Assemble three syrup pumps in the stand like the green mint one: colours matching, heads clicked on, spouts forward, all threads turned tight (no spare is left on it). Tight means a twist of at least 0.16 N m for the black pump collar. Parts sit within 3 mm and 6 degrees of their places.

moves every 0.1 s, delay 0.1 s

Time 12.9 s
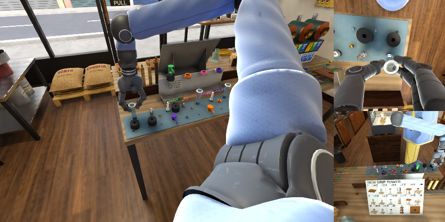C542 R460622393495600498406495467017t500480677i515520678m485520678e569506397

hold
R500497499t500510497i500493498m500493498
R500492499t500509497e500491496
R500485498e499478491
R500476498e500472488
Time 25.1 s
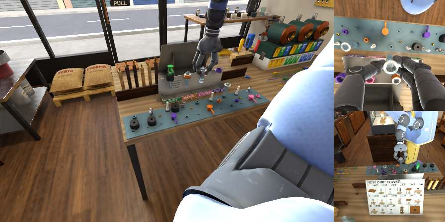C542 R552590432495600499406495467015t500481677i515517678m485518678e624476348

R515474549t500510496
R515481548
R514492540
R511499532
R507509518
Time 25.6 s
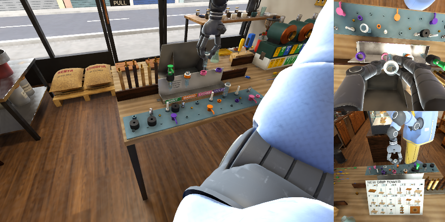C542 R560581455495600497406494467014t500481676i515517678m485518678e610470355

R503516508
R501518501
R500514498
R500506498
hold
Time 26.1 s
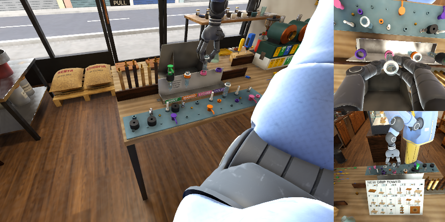C542 R561589459495600498406495467014t500481676i515517678m485518678e609474360

hold
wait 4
R500501497501500501500
R500504497503500501500
R500506497
R500505498501500501500
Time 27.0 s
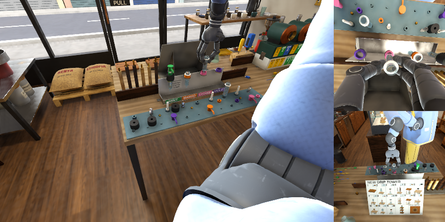C542 R561590459495600500406495467014t500481676i515517678m485518678e612476359

R499504499
R500505499
R500507498
R500509498
R500511498
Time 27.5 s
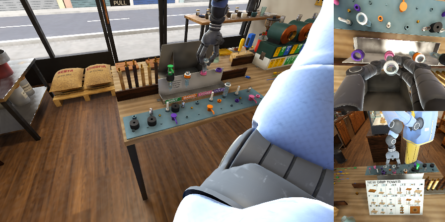C542 R561594459494600501406494467014t500481676i515517678m485518678e613478360

R500513498
R500512499
R500509499
R499505498
hold
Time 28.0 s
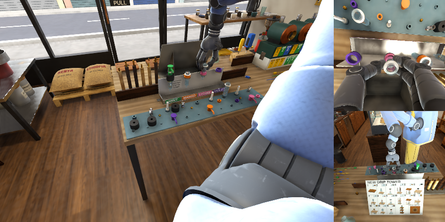C542 R561601459494600501406494467014t500481676i515517678m485518678e615482362

R500498498
hold
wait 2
R500500499t500505499i500496499m500496499
R500502499t500501500i500499500m500499500
R500504498t500499500i500501500m500502500
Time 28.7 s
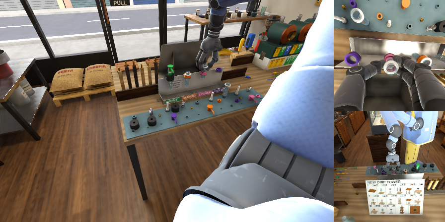C542 R561602459494600501406494467015t500481677i515517678m485518678e615483362

R500505498t500498500i500503500m500503500
R500507498t500497499i500505500m500504500
R500507498t500493499i500511501m500509500
Rt500488499i500516502m500514501
R500504498t500491500i500518503m500516502
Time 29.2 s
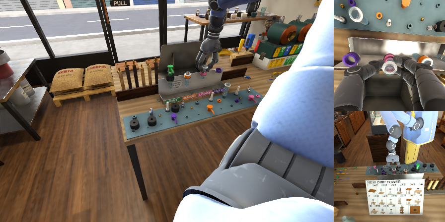C542 R561603460493600501406494467021t500475676i515518676m485520677e615484363

R500497498t500496500i500520504m500510501
R500488498i500521505m500501500
R500479498t500501500i500506501m500497500
R501472496i500495500e494487495
R508476492i500492499e499488492
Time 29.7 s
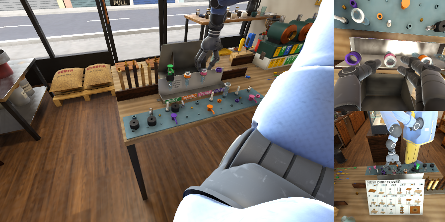C542 R561600459494600501406494467046t500467676i515539679m485532678e615482361

R518483488
R530492482499500499500
R540498476
R546505472
R547510470499500499500
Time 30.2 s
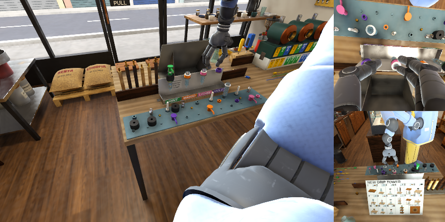C542 R573593452494600500406495467040t500468676i515531678m485531678e621477352

R543516473498500499500
R536521477
R525524484
R515523490
R507518494
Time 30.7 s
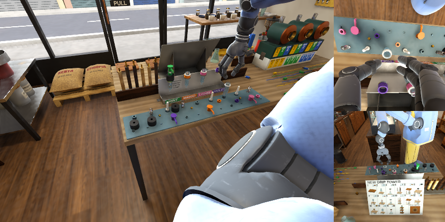C542 R593603440494600499406494467040t500468676i515531678m485531678e633481341

R502512497e498506507
R500505498e497504507
hold
hold
hold
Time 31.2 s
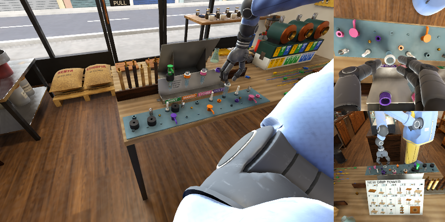C542 R595609439495600498406495467040t500468676i515531678m485531678e634482341

hold
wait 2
R499507499
R499516499
R500522499
R500522499
